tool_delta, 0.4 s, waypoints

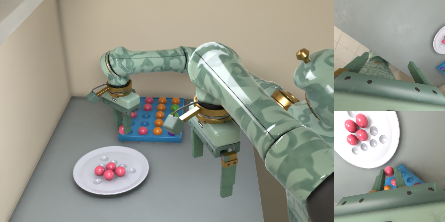R -138 732 1074, 0 100 2, -75 -1 66, 24. L 74 531 637, 0 100 0, -36 0 93, 110. Base. Camera 813, -1 53 85, 100 1 0

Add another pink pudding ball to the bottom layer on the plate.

R619456501500501490499 L500500500 B500500500
